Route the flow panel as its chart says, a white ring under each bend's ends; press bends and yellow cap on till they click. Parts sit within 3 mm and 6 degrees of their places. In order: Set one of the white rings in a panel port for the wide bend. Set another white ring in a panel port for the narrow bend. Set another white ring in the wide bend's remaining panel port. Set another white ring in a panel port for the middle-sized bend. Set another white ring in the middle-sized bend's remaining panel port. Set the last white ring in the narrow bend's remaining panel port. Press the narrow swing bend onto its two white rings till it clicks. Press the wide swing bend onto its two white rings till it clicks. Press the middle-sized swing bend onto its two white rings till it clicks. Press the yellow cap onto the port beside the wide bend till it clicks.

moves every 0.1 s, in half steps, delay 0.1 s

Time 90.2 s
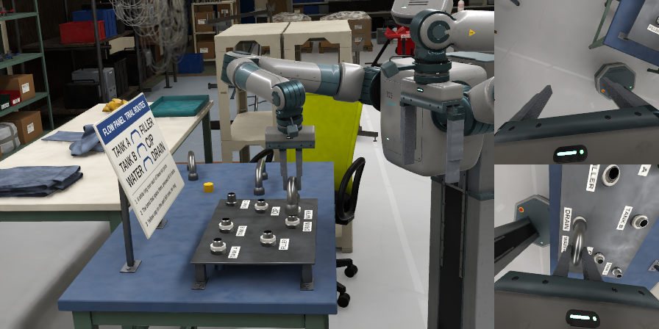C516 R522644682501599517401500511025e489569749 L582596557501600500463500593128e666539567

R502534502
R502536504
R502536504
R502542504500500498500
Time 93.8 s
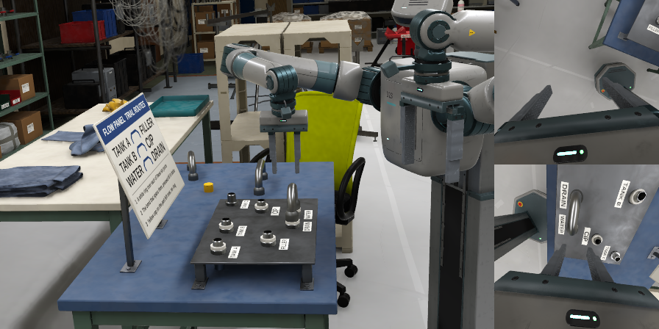C516 R518636705501599513400500510052e489566779 L582596557501600500463500593128e666539567

R480516639496500500500
R478516639496498500500e540528660
R478516639496498500500
R478516639
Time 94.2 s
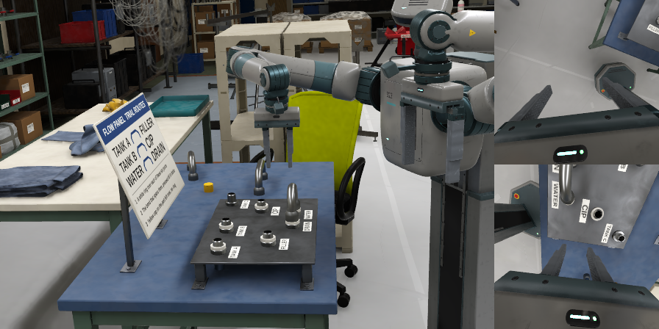C516 R514639728501599510400500509052e494571807 L582596557501600500463500593128e666539567

R478516639496500500500
R478516639496500502500
R478516637496500502500
R478516639496498502500e613534637
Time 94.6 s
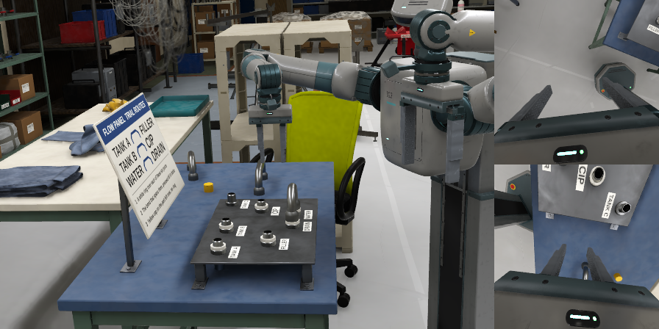C516 R510642751501600507400500509052e509579834 L582596557501600500463500593128e666539567

R478516637
R478514637496500500500
R480516637496500500500
R478518637496500502500
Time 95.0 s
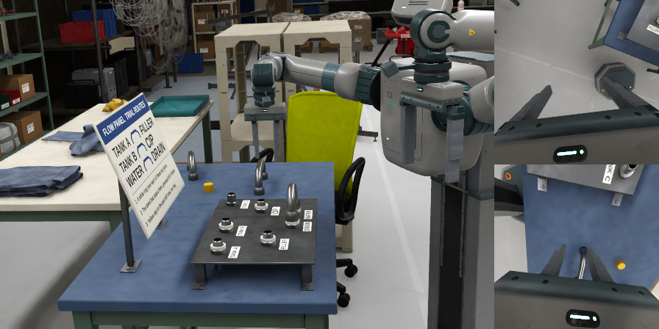C516 R506645774501600504400501508052e530585855 L582596557501600500463500593128e666539567

R478522637496498502500
R481526631
R481532619496500502500
R486534588
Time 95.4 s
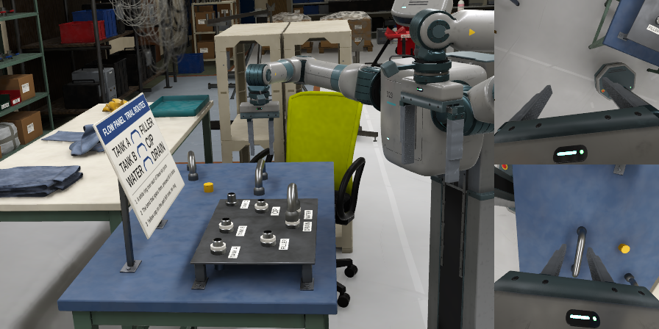C516 R502649797501600501400501508052e551590867 L582596557501600500463500593128e666539567

R492534556
R497522526500498500500
hold
hold
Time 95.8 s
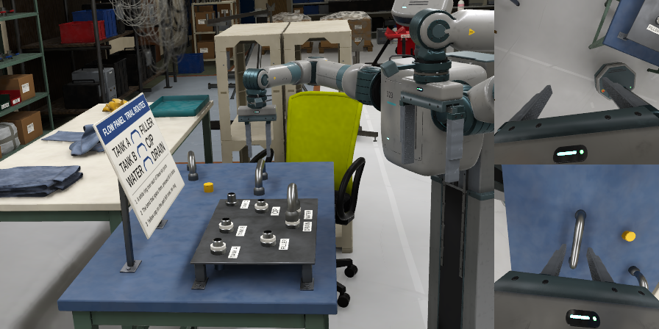C516 R500654806501600500400501507052e557591869 L582596557501600500463500593128e665539567

hold
hold
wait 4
R502498498
hold
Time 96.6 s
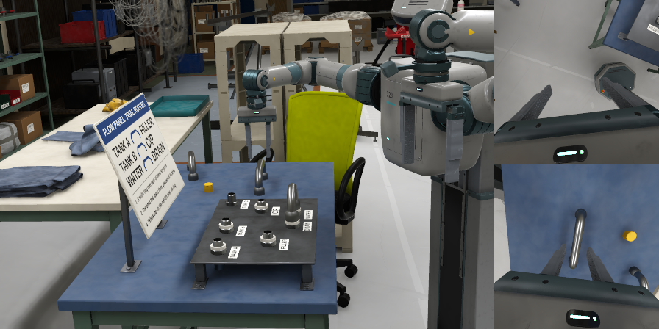C516 R500654806501600500400501507052e557591869 L582596557501600500463500593128e666539567

hold
hold
R502500500
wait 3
R502498500
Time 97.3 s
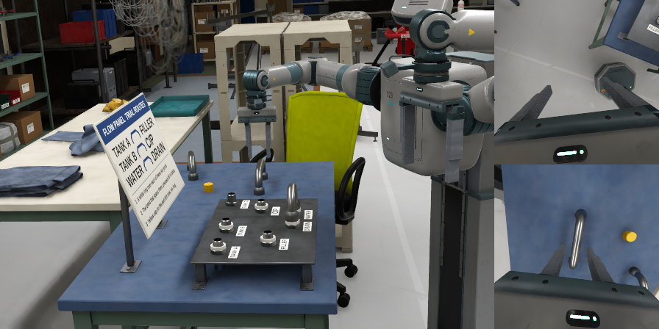C516 R500654806501600500400501507052e557591869 L582596557501600500463500593128e666539567

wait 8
R502508500
R504518500500502500500
R504532498
R504542498
R502548498500502502500
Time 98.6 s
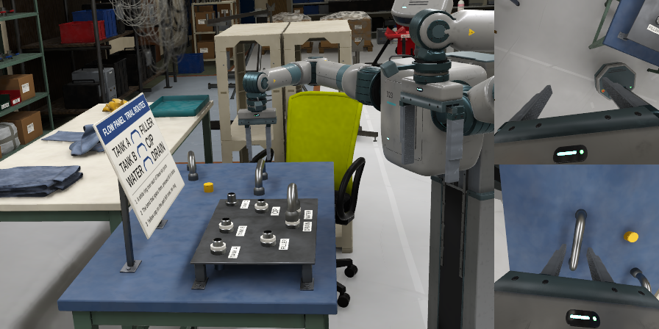C516 R501658806501600500400501508052e557591869 L582596557501600500463500593128e666539567

R502546500
R502538500
R502528502
R502518500
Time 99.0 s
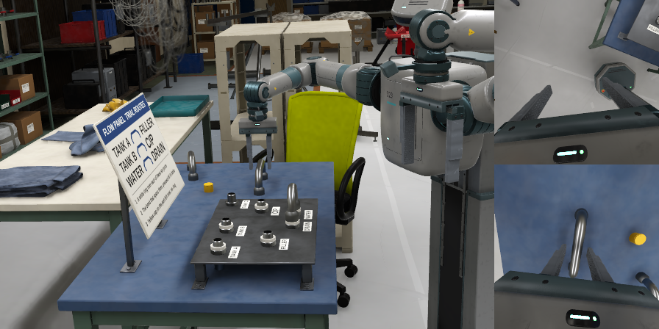C516 R501666806500600500400500509052e557591869 L582596557501600500463500593128e666539567

hold
hold
R502498502500500500460
R502498502500500500460
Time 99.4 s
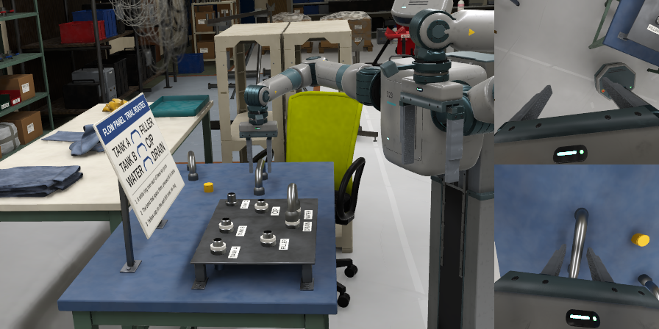C516 R501667806500600500400500509051e556591869 L582596557501600500463500593128e666539567

R502498502500500500463
hold
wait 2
R502484500e500506498
R500470494
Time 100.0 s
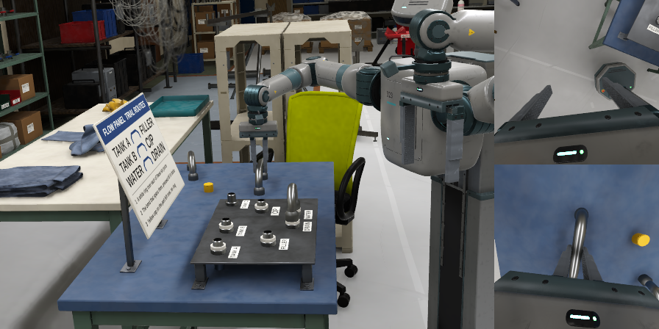C516 R501667806500600500400500509024e557591869 L582596557501600500463500593128e666539567

R499446472500504500500
R496430444500508500500
R493424414500510500500
R490426392500512500500
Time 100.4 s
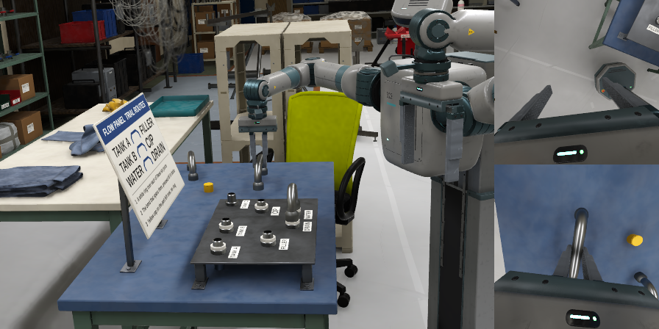C516 R500659800500600500401500512024e550591867 L582596557501600500463500593128e665539567

R489434379500514500500e386470439
R489438375500516500500e383462429
R489442373500516500500e383456421
R491446374500516500500
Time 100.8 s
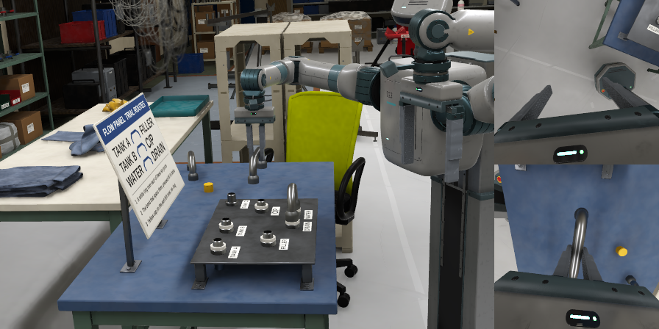C516 R498648780500600500402500520024e530585855 L582596557501600500463500593128e666539567

R491448374498516500500
R489452371498518502500
R489458369498518502500
R489464367500516500500e407458380
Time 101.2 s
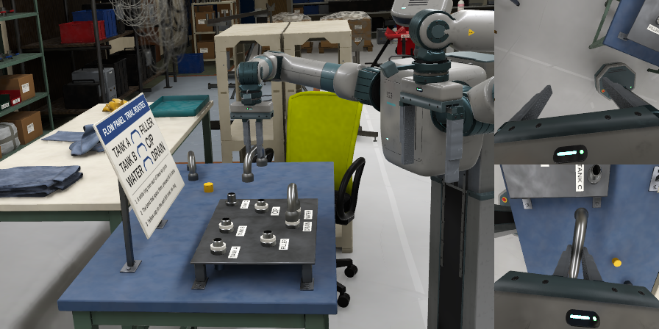C516 R496640759500600500405500530024e513579839 L582596557501600500463500593128e666539567

R489472365500516500500e415458376
R487478365498516500500
R487488365498516502500
R487494365498514502500
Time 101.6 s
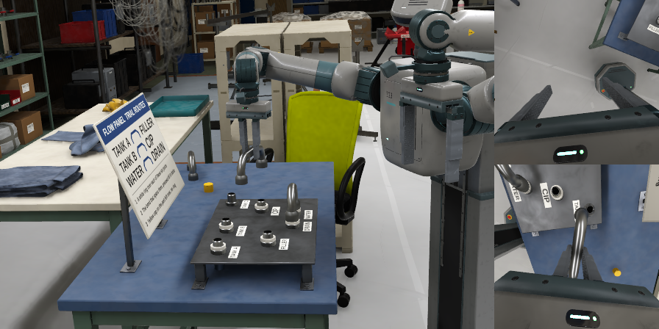C516 R493636736500600500408500539024e499572817 L582596557501600500463500593128e666539567

R489500365498514502500
R489504365498514502500e455486364
R487506365498516502500
R487506365500516500500
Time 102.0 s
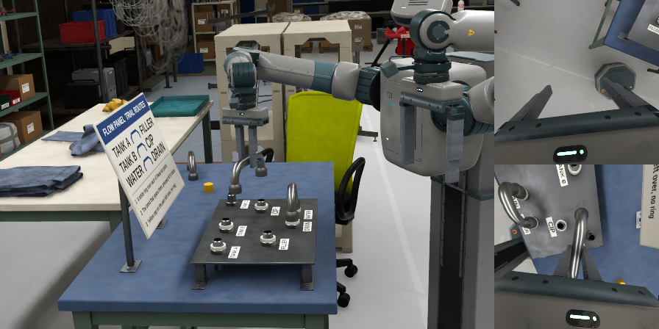C516 R491637712500600500412500547024e491570794 L582596557501600500463500593128e666539567

R487506371500514500500
R489506381498512500500
R492506408498510502500
R495502436498508502500
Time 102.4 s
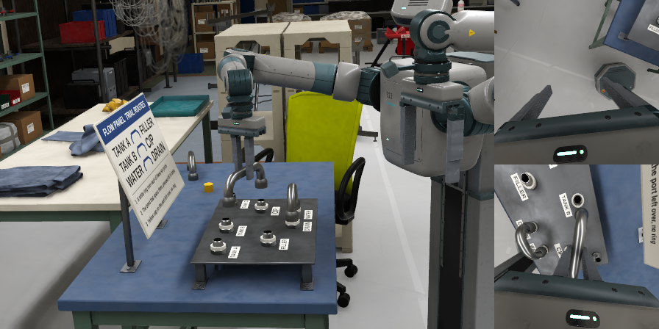C516 R489638690500600501416500554024e487570774 L582596557501600500463500593128e666539567

R497498468
R498496488
hold
hold
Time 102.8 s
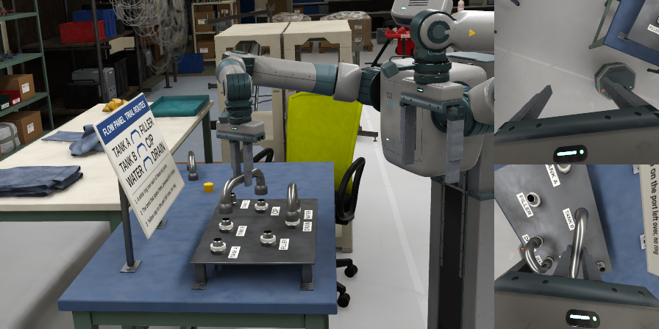C516 R489639684500600500417500557024e487570769 L582596557501600500463500593128e666539567

hold
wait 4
R502496504
R502496506
hold
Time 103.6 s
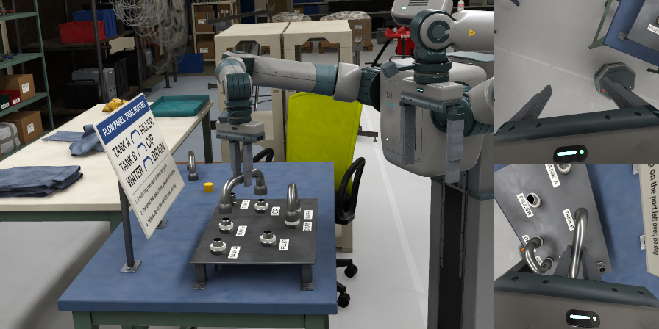C516 R488639684500600500417500556024e487571769 L582596557501600500463500593128e666539567

hold
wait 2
R500504504
R500512504
R502522504
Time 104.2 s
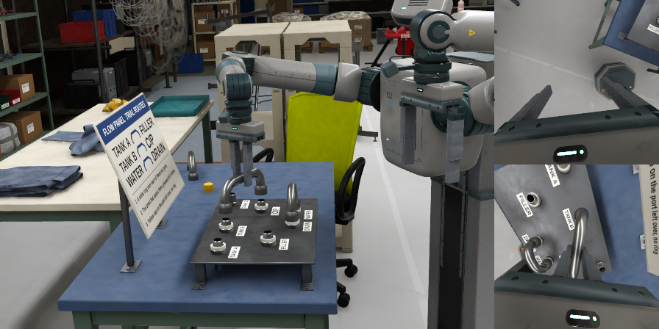C516 R488639684500600500417500556024e487571770 L582596557501600500463500593128e666539567

R502528502
R502532502
R502532502
R502532502
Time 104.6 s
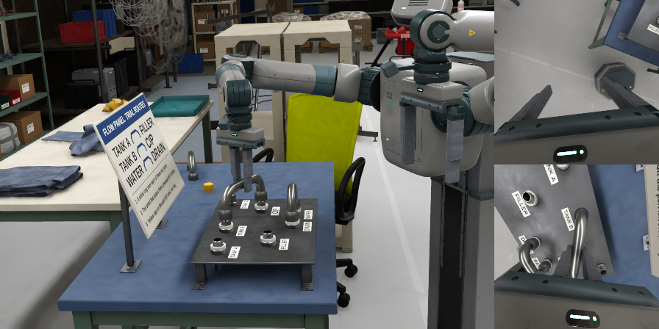C516 R488645684500600500417500557024e487574769 L582596557501600500463500593128e666539567

R502536504
R502532504e498512496
R502536506e498514496
R502538506
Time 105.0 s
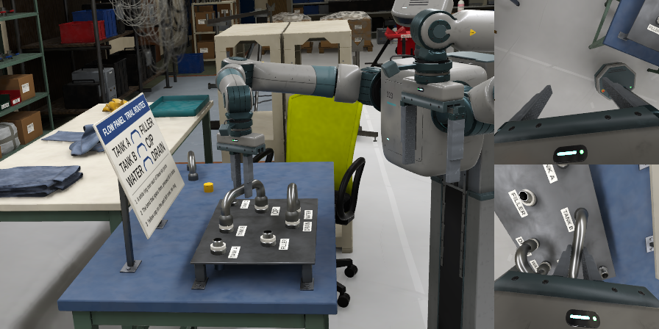C516 R488647684499600500417500556024e486575769 L582596557500600500463500593128e666539567

hold
hold
hold
R502524506
R504514506
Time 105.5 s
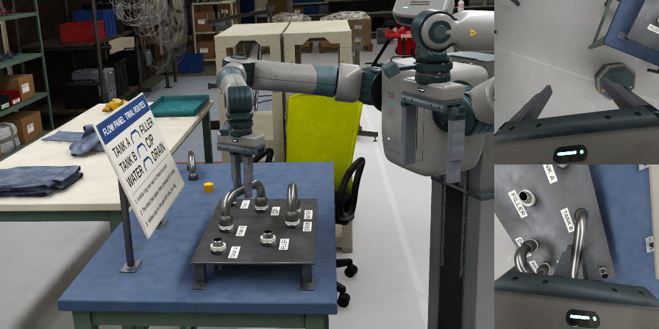C516 R488647684499600499417500556024e486575769 L582596557500600500463500593128e665539567

R504502506
R504494506
R504492506
hold
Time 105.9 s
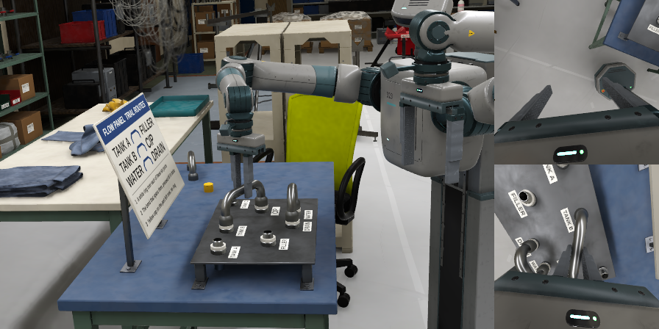C516 R488647684499600499417500556024e487575770 L582596557501600500463500593128e666539567

hold
hold
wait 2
R502496506502500498528
hold
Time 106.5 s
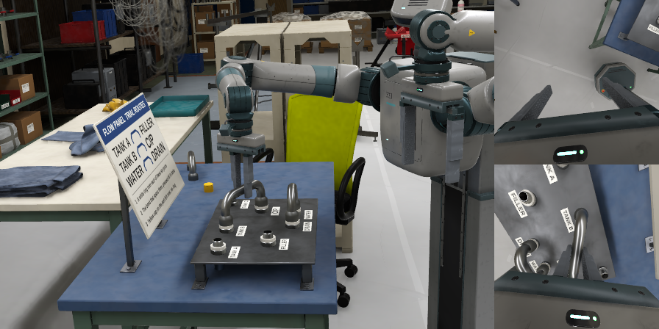C516 R488647684499600499417500556026e487574770 L582596557501600500463500593128e666539567

R502498504
hold
hold
hold
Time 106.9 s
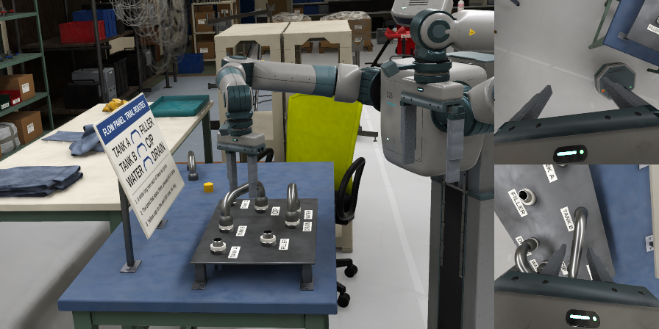C516 R488647684500600500417500556052e487575769 L582596557501600500463500593128e666539567

hold
hold
R502484504
R502466504
R500438506
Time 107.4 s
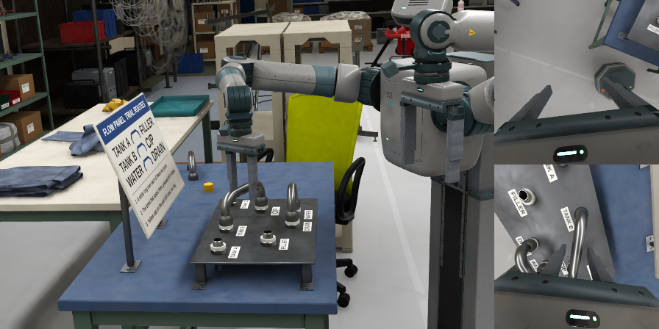C516 R488646684500600500417500556052e487574769 L582596557501600500463500593128e666539567

R497418514
R488416544500494500500
R477430575500490500500
R468456609500486500500
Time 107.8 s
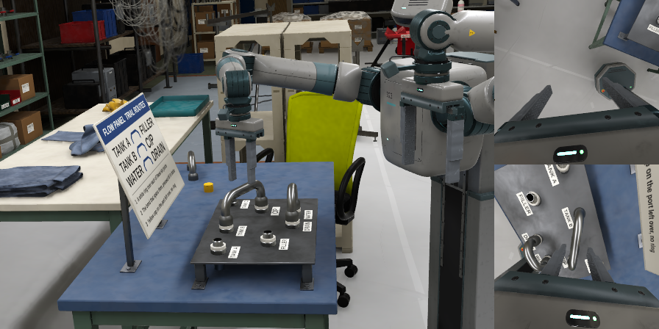C516 R487634688500600500417500555052e488567775 L582596557501600500463500593128e666539567

R463478627500484500500
R461498635500484500500e519514619
R461508635500482500500e525518621
R461514635500484500500e529522615
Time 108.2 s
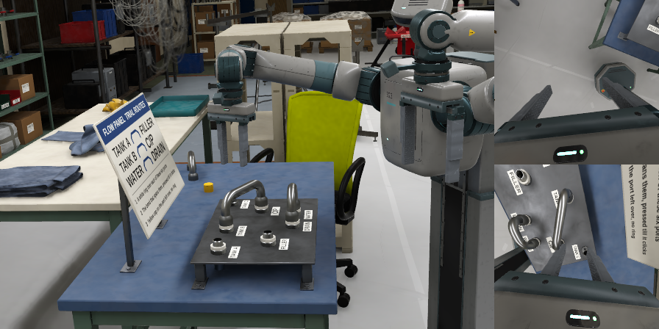C516 R481630708499600500412500547052e491569796 L582596557501600500463500593128e666539567

R461516635500482500500e534526609
R460516637502484500500e538528606
R460516637502482500500e542528602
R458516636500484500500e546524596
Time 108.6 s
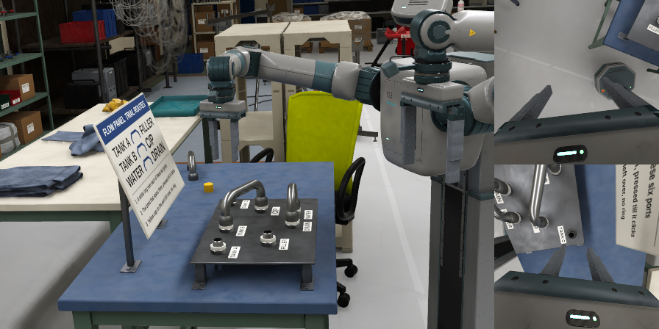C516 R474633731500600500407500538052e498573815 L582596557501600500463500593128e666539567

R459516634500482500500
R459516634500484500500
R461516635502482500500
R461516635502484500500
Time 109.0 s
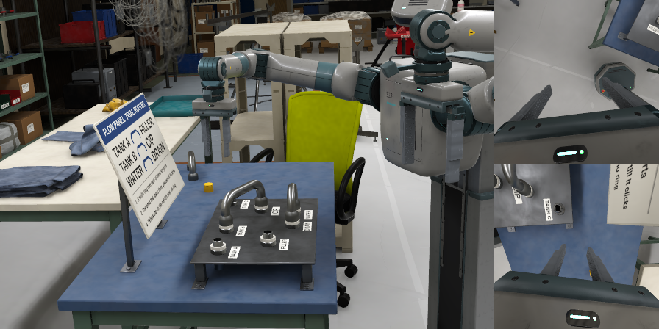C516 R466636753500600499404500528052e507578831 L582596557501600500463500593128e666539567

R461516635502482500500
R461516635500484500500e548516558
R461516635500482500500e546512552
R459516634500482502500
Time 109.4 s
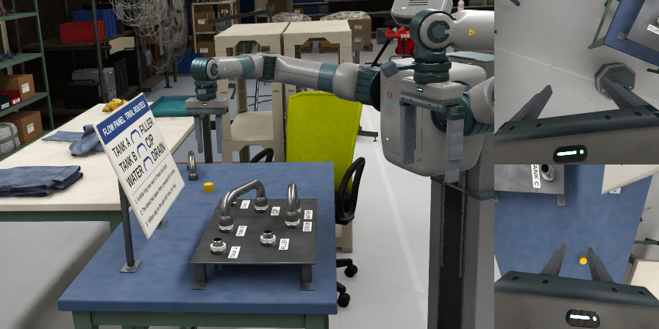C516 R459639776501600499402501518052e515581842 L582596557501600500463500593128e666539567

R459516634502482502500
R461516633502484502500
R461516633502484500500
R461516635502484500500
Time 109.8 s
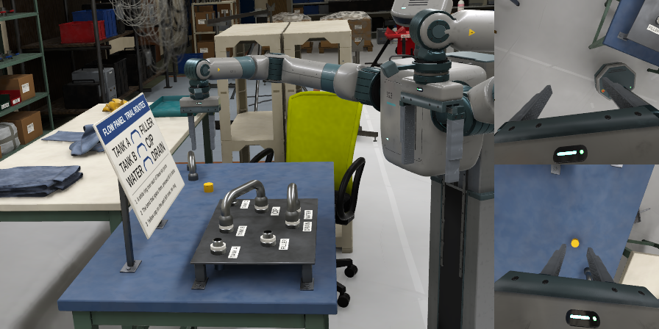C516 R452642799500600499400500508052e522584848 L582596557501600500463500593128e666539567

R461516633502482502500
R461516635502482502500
R461516633502482502500e506500504
R461518633500482502500
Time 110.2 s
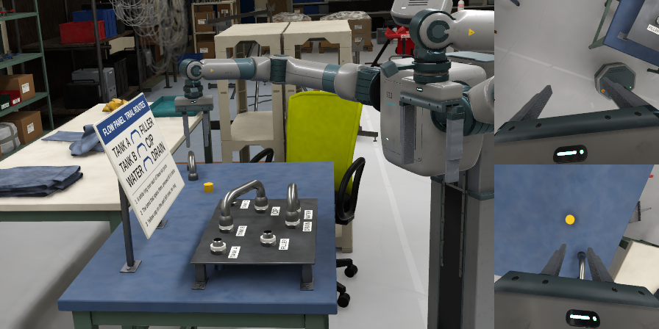C516 R445645821500600499400500498052e524585851 L582596557501600500463500593128e666539567

R461520631502482502500
R461526625502482502500
R465532613502484500500
R475534585502486500500
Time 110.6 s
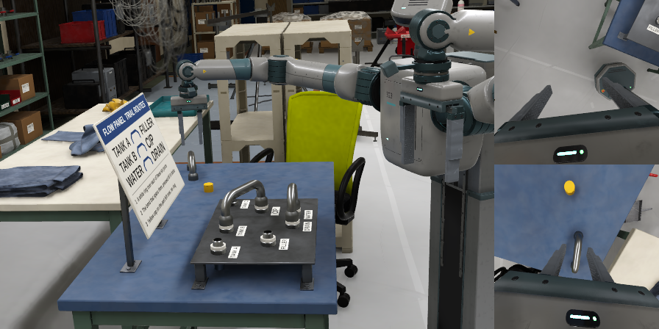C516 R438649843500600499401500488052e522586849 L582596557501600500463500593128e666539567

R484532553502490502500
R491520524
R498508508
hold
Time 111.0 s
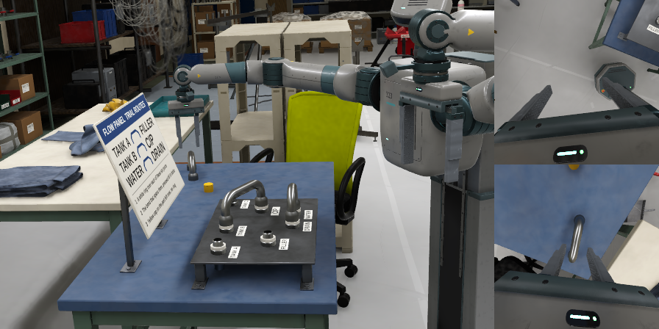C516 R435654852500600499402500482052e520587847 L582596557501600500463500593128e666539567

hold
hold
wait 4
R504496496
hold
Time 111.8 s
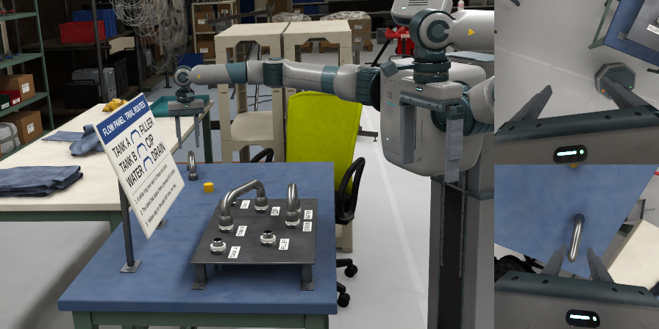C516 R435654852500600500402500482052e520587847 L582596557501600500463500593128e666539567

hold
R502498498
R502498498
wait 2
R504506498500502500500
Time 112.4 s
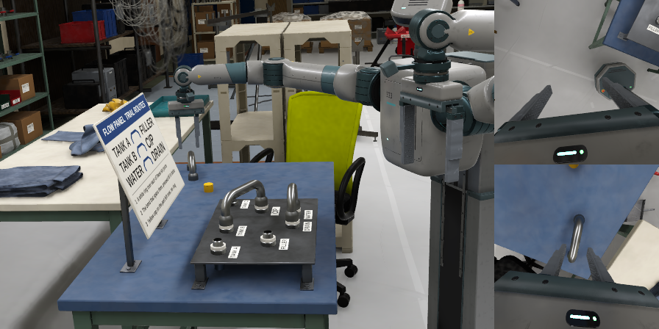C516 R435654852500600500402500482052e520587847 L582596557501600500463500593128e666539567

R506516496
R510532492500506500500
R510542492500506500500
R508546494500506500500
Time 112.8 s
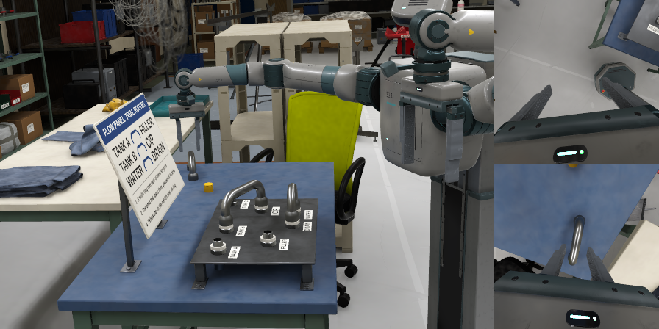C516 R436659851500600500401500485052e521589848 L582596557501600500463500593128e666539567

R506544496
R504536498
R504528498
R502516500
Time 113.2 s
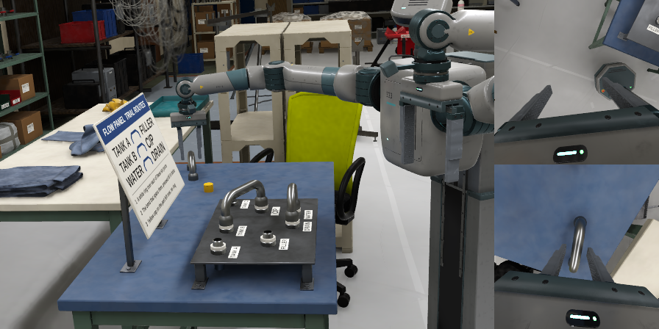C516 R436666850500600500401500486052e521591848 L582596557501600500463500593128e666539567

R502508500
hold
R502498498500500500460
R502496498500500500460
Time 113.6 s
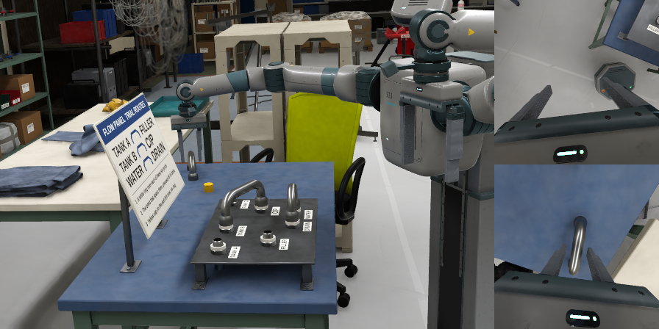C516 R436668851500600500401500486040e521591848 L582596557501600500463500593128e666539567

R502496500500500500460
hold
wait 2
R502482498
R504464492500502502500
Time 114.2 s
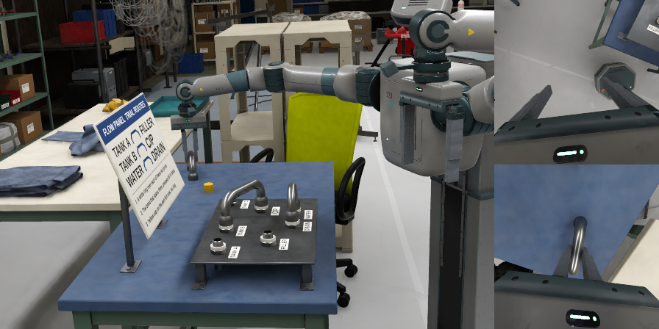C516 R436667851500600500401500486024e521591848 L582596557501600500463500593128e666539567

R509436470500506502500
R516416443500512500500
R523404415500518500500e508470506
R528406395500520500500e506468504
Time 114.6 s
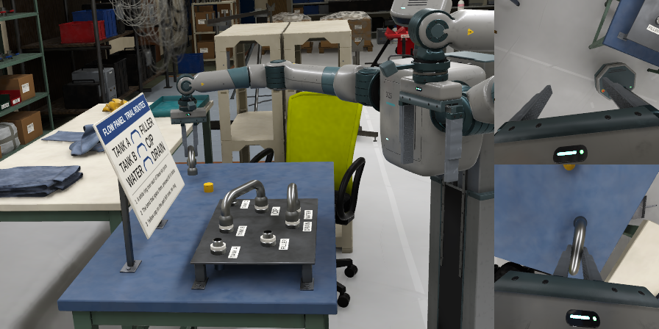C516 R438658845500600500400500491024e523588850 L582596558501600500463500593128e666539567

R531412385500522500500
R531418381498524500500
R531420379498524498500
R531420379498526498500
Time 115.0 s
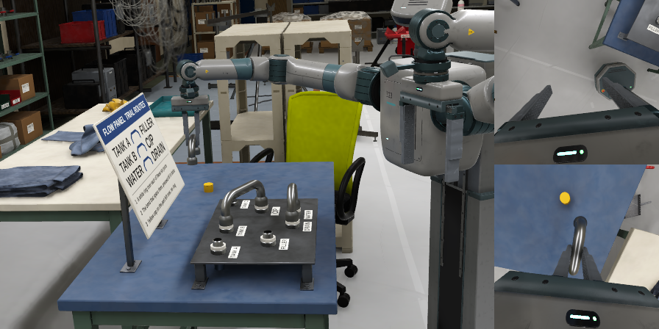C516 R442644826499600500400499504024e524584850 L582596557501600500463500593128e666539567

R533422377500524498500
R533424375500524500500
R533430373500524500500
R533434371498526500500e464470461
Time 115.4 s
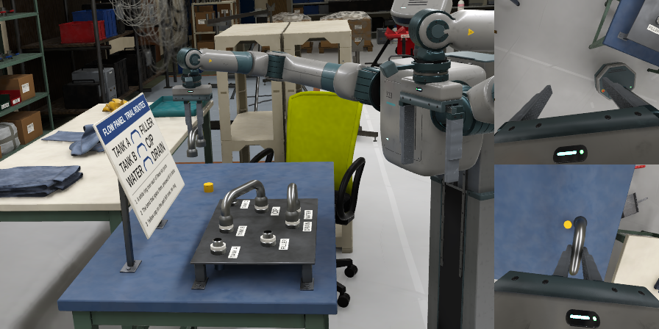C516 R447631806500600501402500518024e519580846 L582596557501600500463500593128e666539567

R535442367498526500500e460468454
R535450367498524500500e456468448
R536460363498524500500e454468442
R536468361498524500500
